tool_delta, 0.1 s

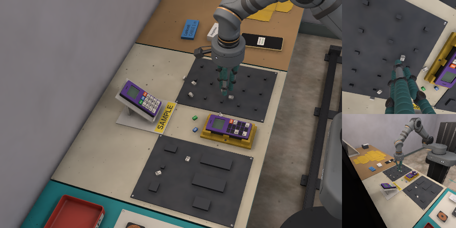R 111 1007 960, -1 100 1, 68 1 -73, 19. Camera 1830, -5 76 65, 100 7 0

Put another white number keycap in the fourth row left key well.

R472547490499500519497
